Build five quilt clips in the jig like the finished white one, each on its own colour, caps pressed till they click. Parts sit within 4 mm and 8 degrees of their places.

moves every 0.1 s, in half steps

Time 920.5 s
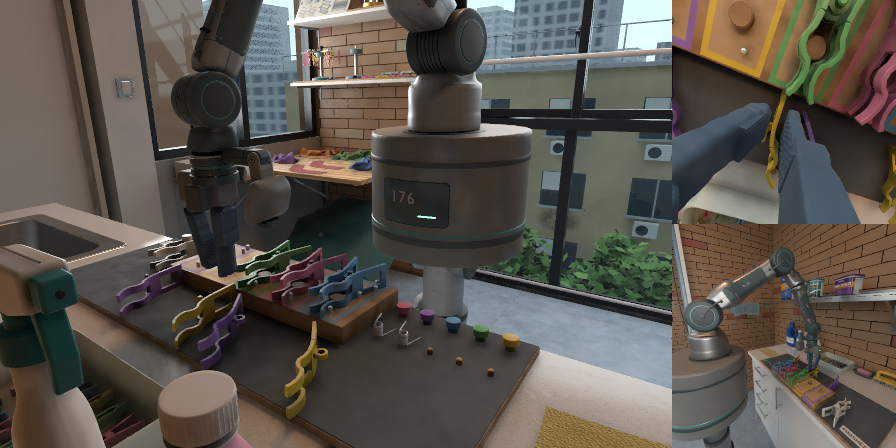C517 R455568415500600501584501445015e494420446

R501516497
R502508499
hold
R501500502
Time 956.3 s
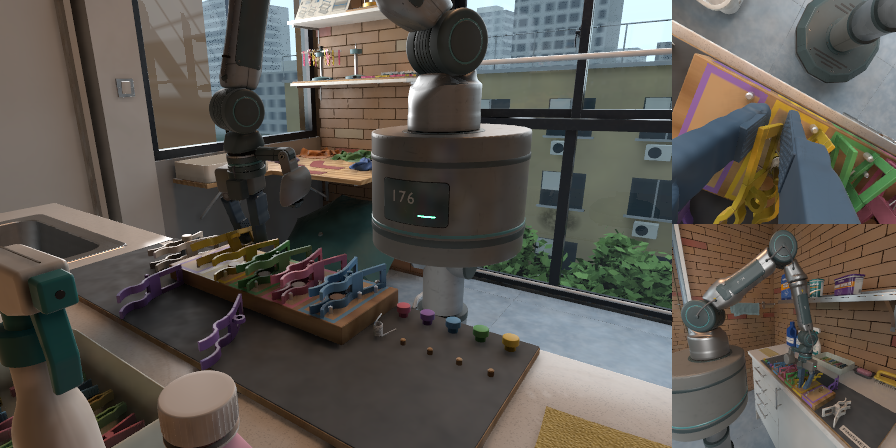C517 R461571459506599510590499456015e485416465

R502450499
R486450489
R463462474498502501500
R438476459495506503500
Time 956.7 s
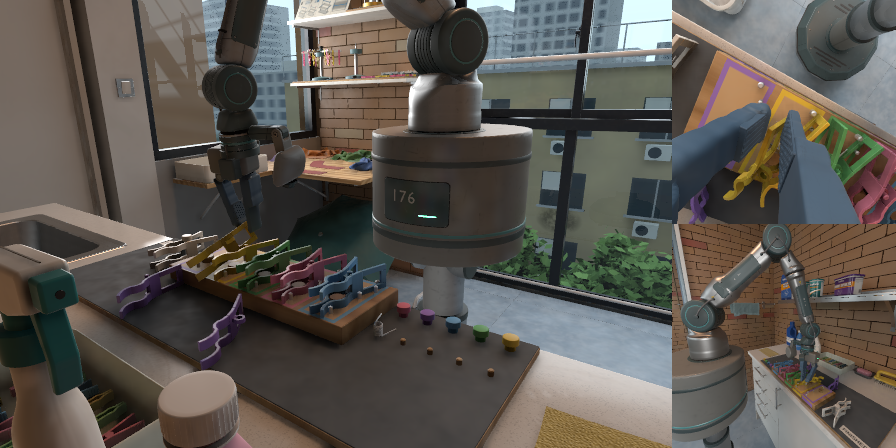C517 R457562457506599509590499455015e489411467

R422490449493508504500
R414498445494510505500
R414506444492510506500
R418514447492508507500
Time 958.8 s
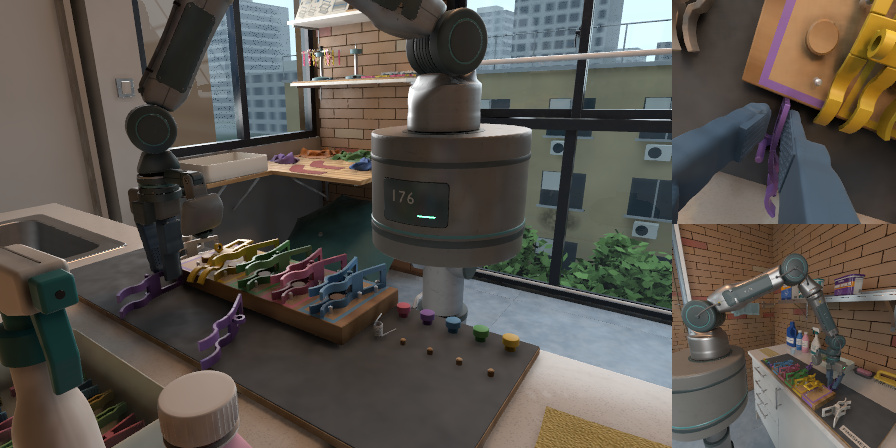C517 R425578438500600501584500445015e475434460

R502510503
hold
R503500501
R503498501500500500485
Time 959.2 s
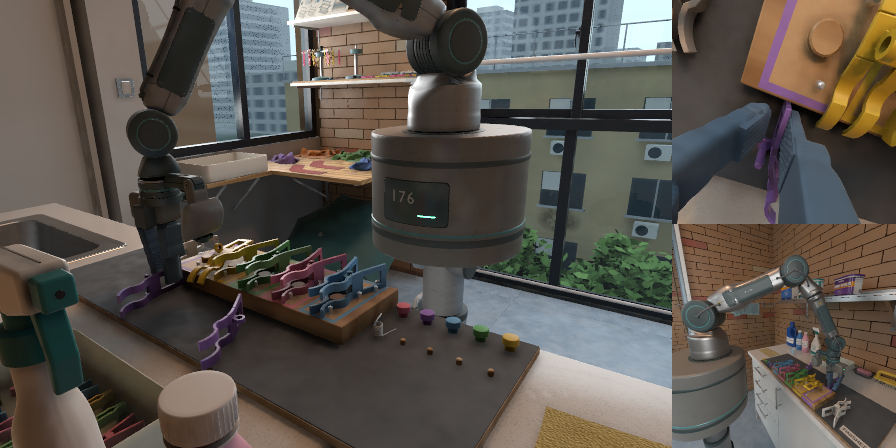C517 R425580438500600501584500445015e474436460

hold
hold
hold
hold
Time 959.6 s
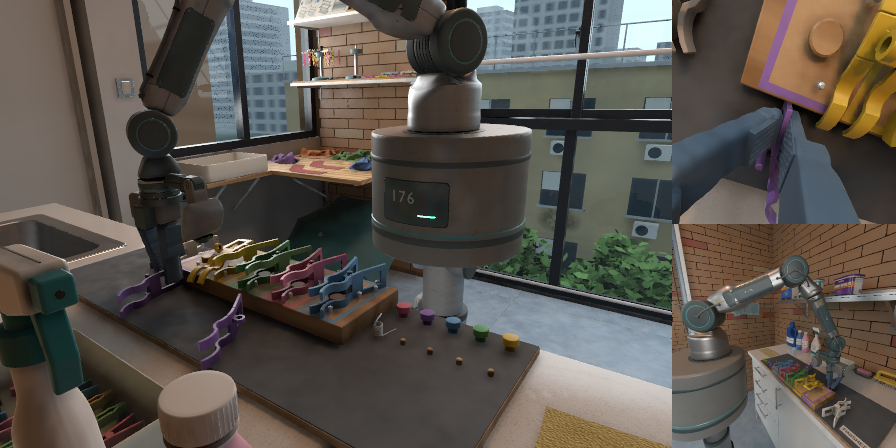C517 R425580438500600501584500445004e474436460

hold
R502494499
R503486501
R503472501
R503452501
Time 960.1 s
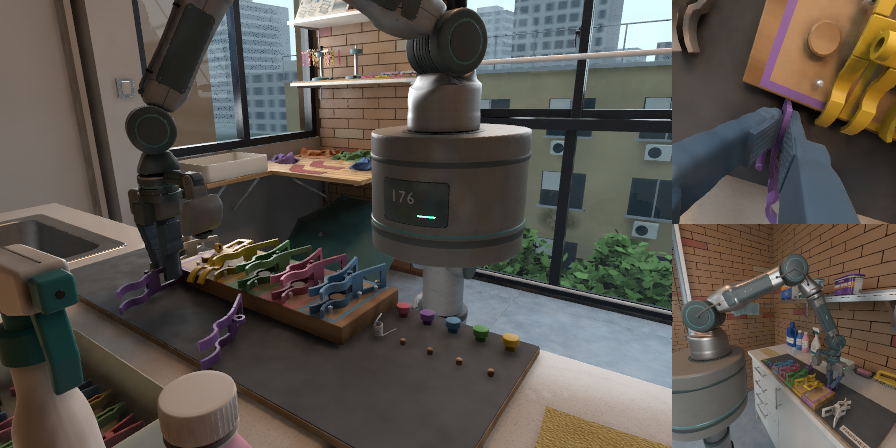C517 R424577438500600501584500445004e475434460

R507438503
R515440512500504500500
R528454525500508500500
R548470543499518498500
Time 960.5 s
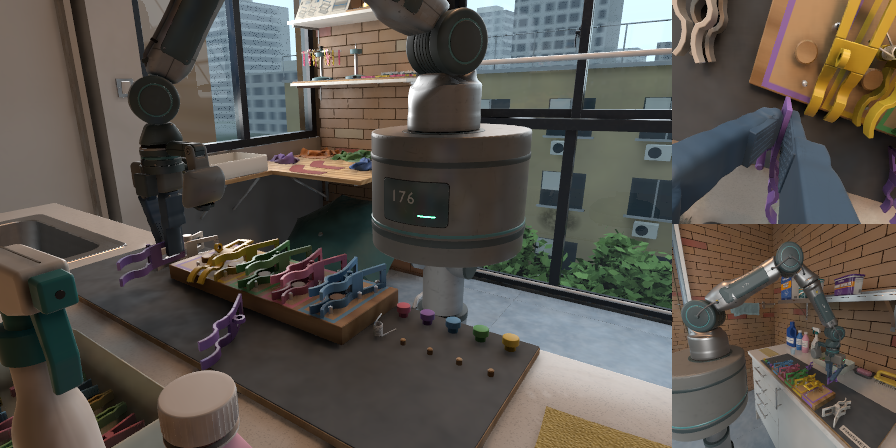C517 R427566440500600500582501443004e480424463

R565480560499528498500
R576488568499532498500
R577496569499532498500
R569504564500530497500
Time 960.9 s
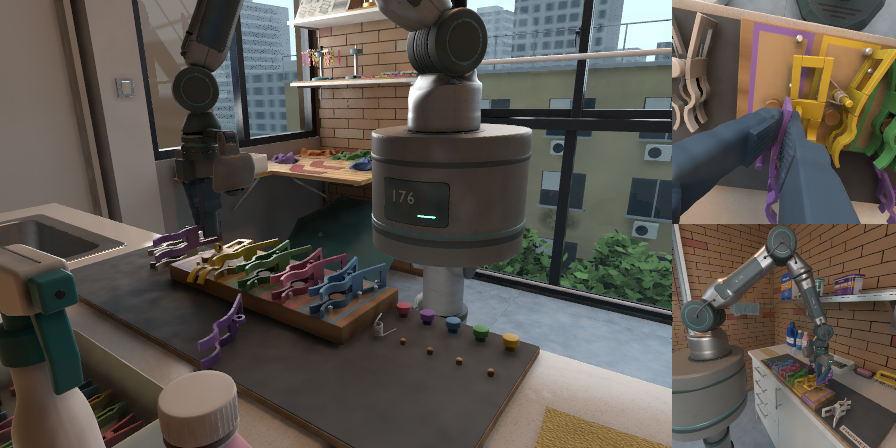C517 R442564454500600499568499426004e484414470

R560510553500524497500
R543514539501516498500
R529514525500508500500
R516510512
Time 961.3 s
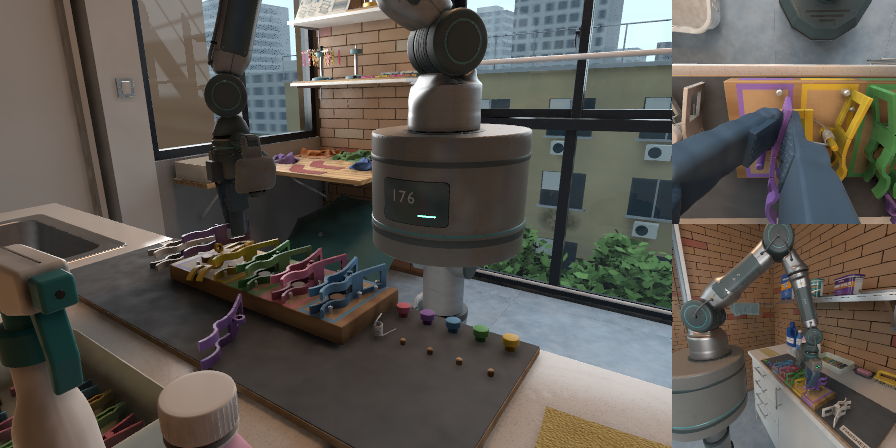C517 R451567462501600499557498418004e484413474

R508506506
R503504502
hold
R503498500
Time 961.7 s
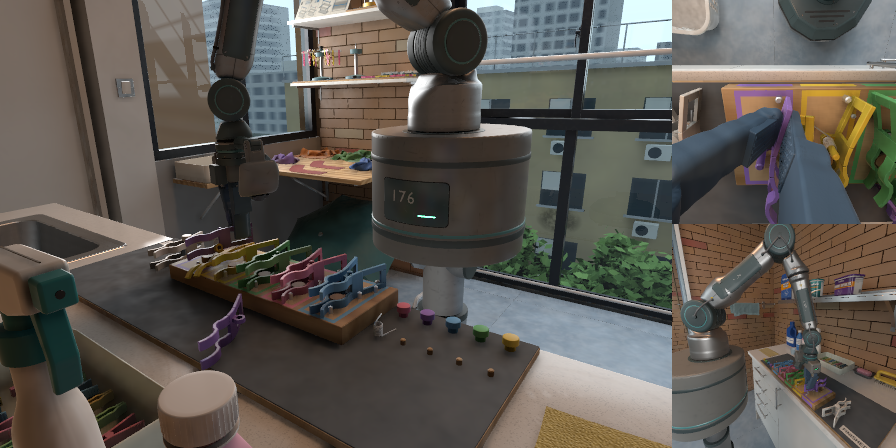C517 R452568463501600499557498418004e483414474

hold
hold
hold
R502506501502502501500
R503514502
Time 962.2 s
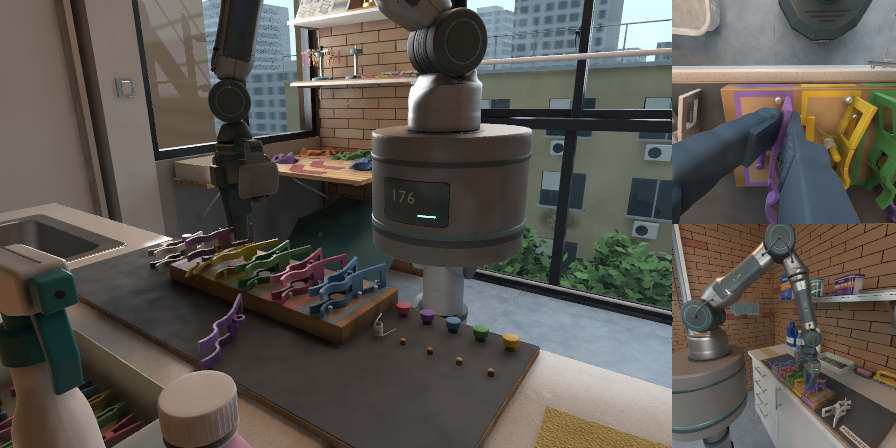C517 R452569463501600499557499418004e483414474

R504518501
R506518499501500498500
R507516497
R507518497
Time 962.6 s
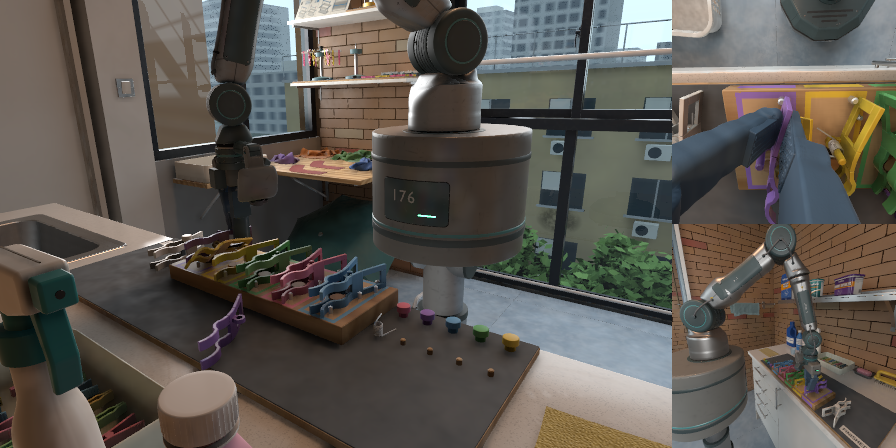C517 R451570464500600500556500417004e482415473

hold
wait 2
R508510498
R508504498
R508496498
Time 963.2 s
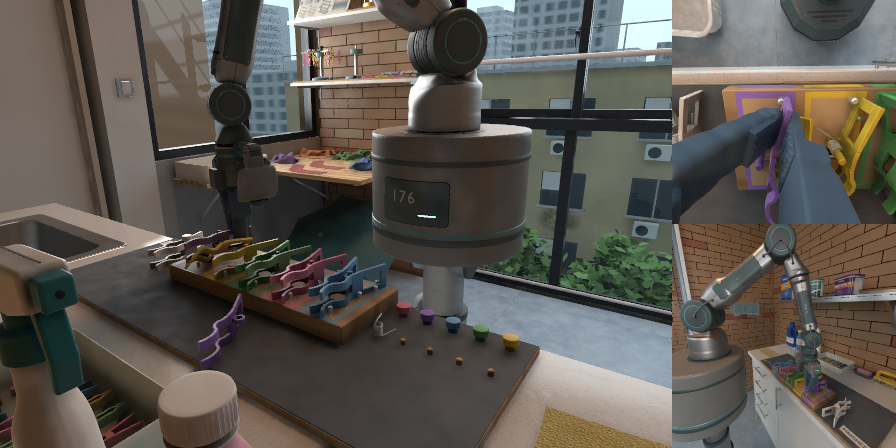C517 R451570463500600500556500417004e482415473

R508490498
R508488498
R504490501
hold
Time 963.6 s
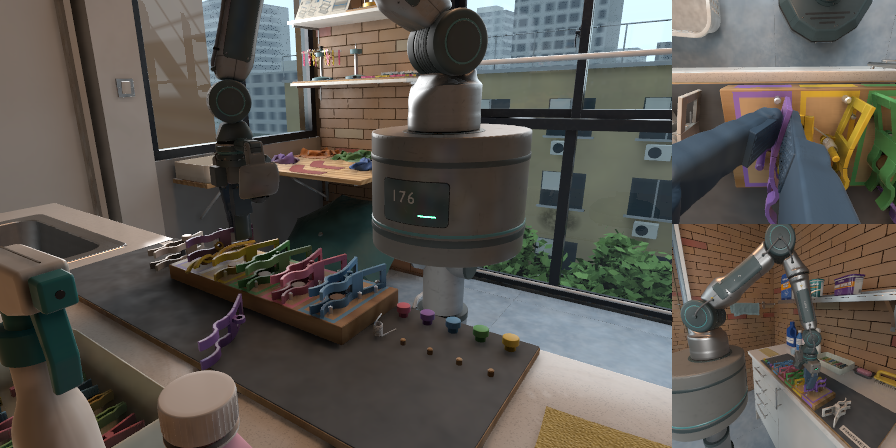C517 R452568463501600500557499418004e483414473

R502496501
hold
hold
R503506499
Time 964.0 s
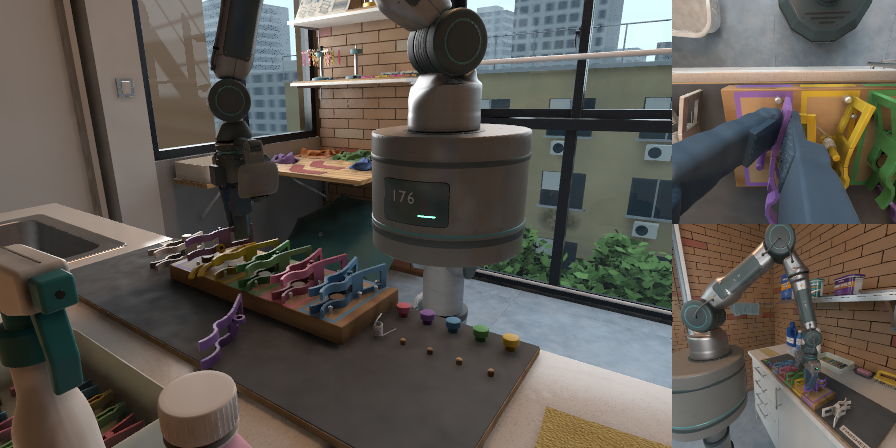C517 R452568463501600500557499418004e483414474

R503514499498500499500
R503516499
R506518499
R508516496
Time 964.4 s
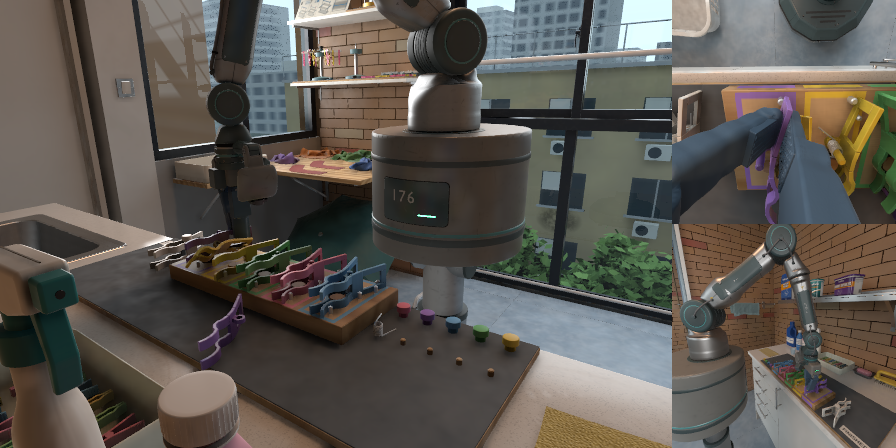C517 R451570464501600500557499418004e482416473

R507518497
hold
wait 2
R507510497
R508504498
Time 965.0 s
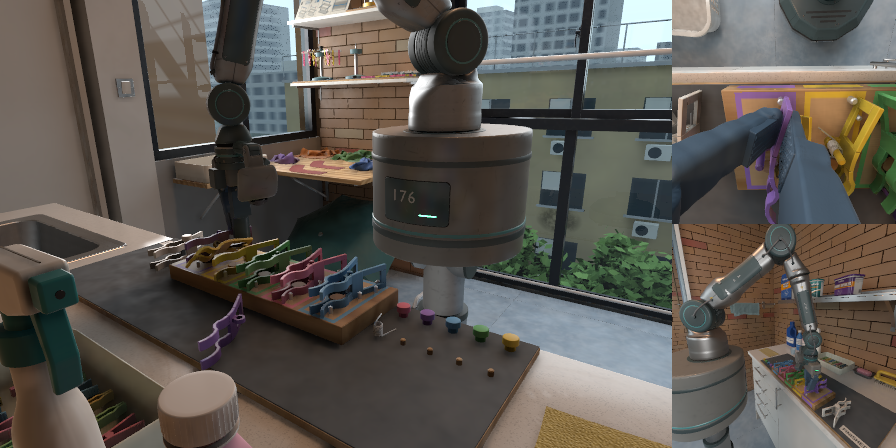C517 R451570463501600500557499418004e482416473

R509496497
R509490497
R508488498
R504492501
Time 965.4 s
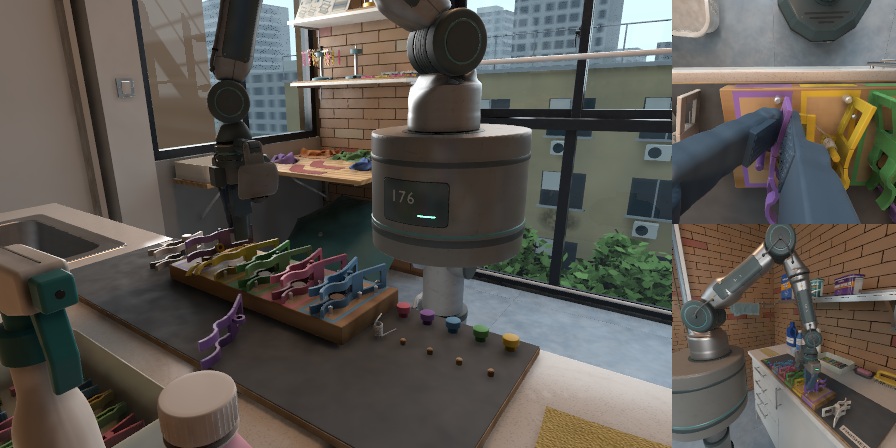C517 R452569463502600500557499418004e483414474

R502494501
hold
hold
hold
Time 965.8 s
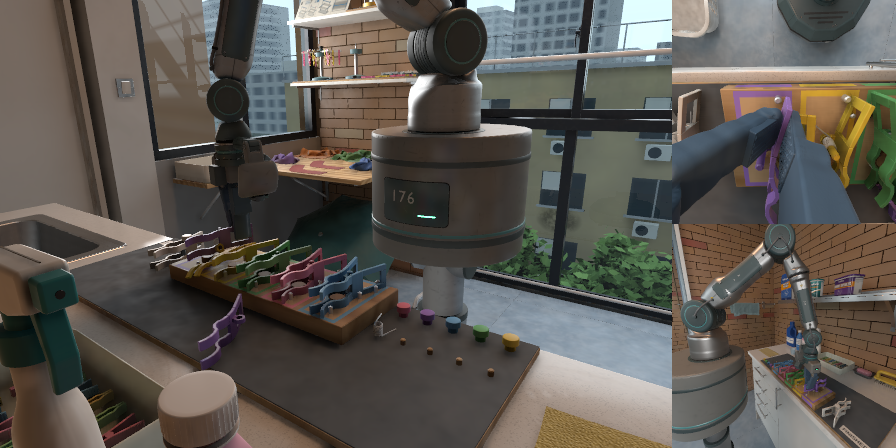C517 R452568463502600499557498418004e483414474

R503506502
R503514502
R502516501
R504518498
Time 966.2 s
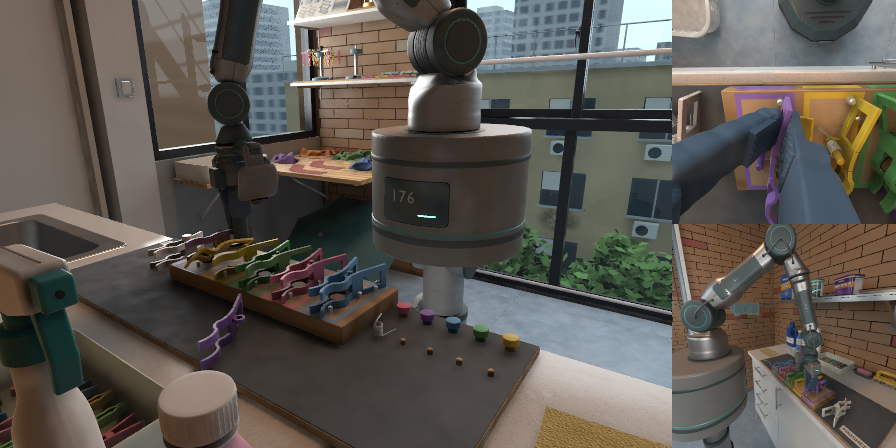C517 R451570464501600500557499418004e482415474

R508516496
R508518496
hold
R507520497
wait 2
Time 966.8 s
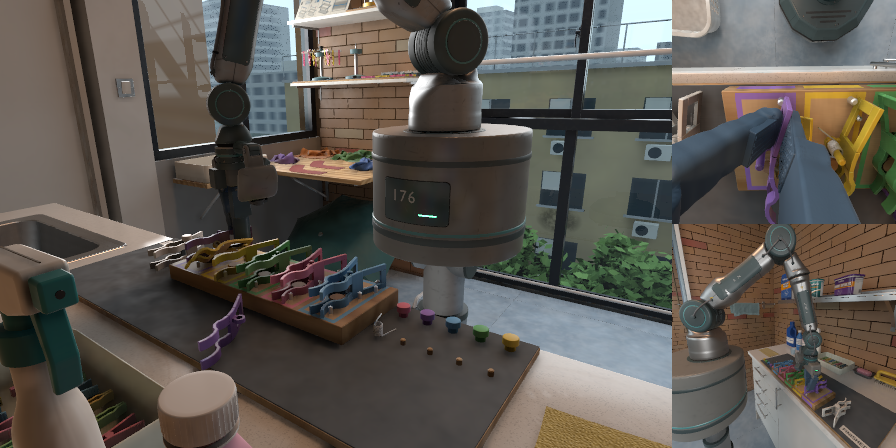C517 R451570464501600500556499417004e482416473

R507512497
R507504497
R508496496
R508490496
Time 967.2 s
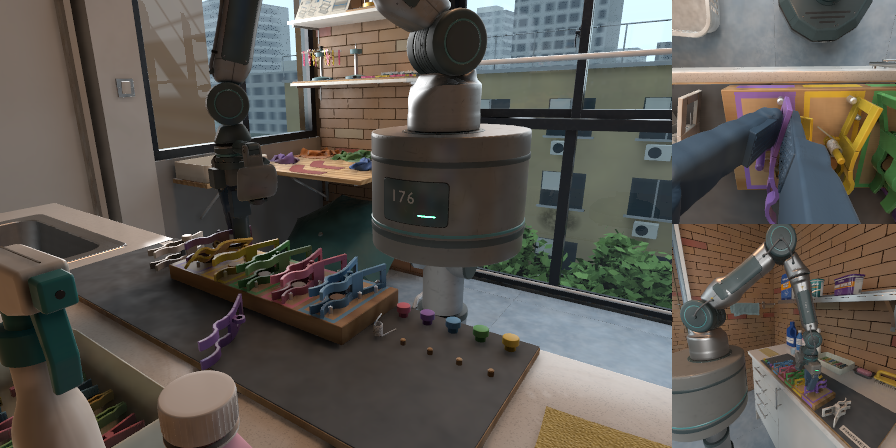C517 R451569463502600500557499418004e482415474

R508490498500500500500
R506492502
R503494502
hold
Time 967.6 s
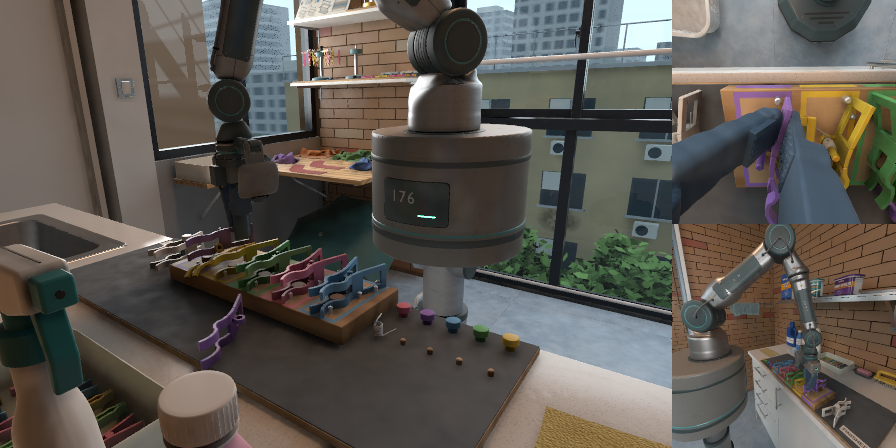C517 R452568463502600500557499418004e483414474

hold
hold
R503506499
R503514499
R502516501
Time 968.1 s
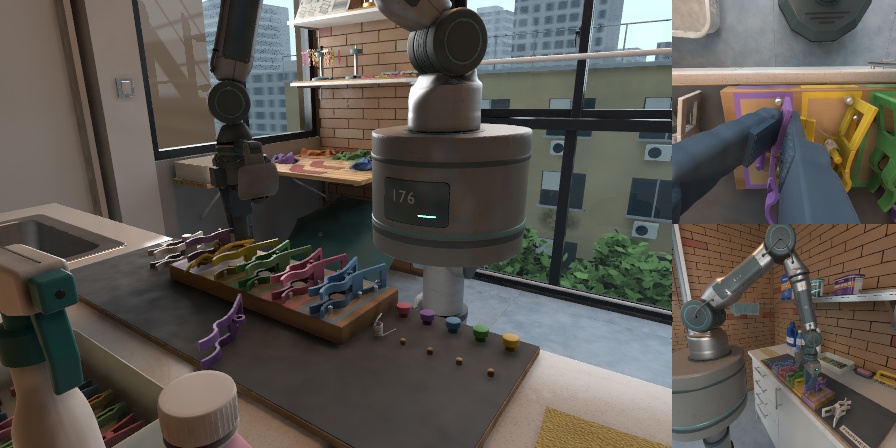C517 R452569463501600500556499417004e483415474

R504518498
R507516497499500497500
R507518497
hold
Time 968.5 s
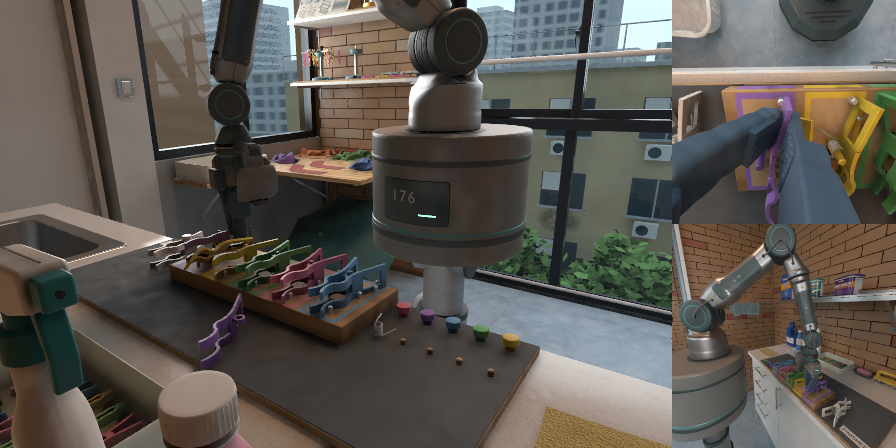C517 R451570464501600500556499417004e482416473

hold
hold
R507510497
R507504497
R507496497
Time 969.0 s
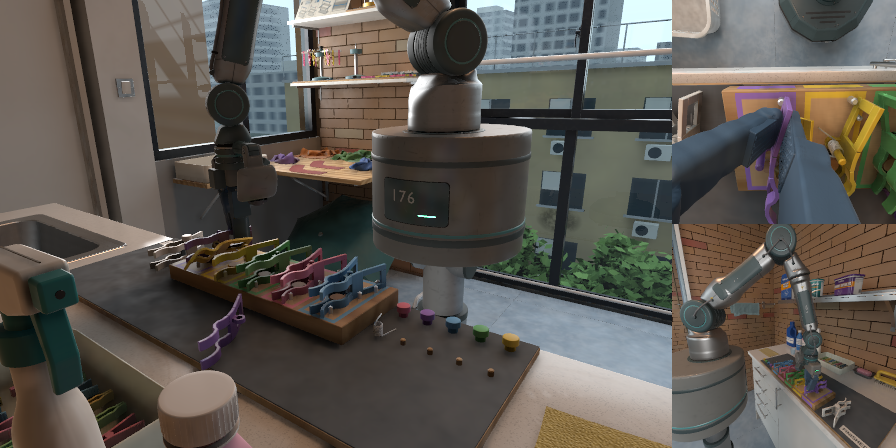C517 R451570464502600500556499417004e482416473

R508490496
R508488498
hold
R503494502
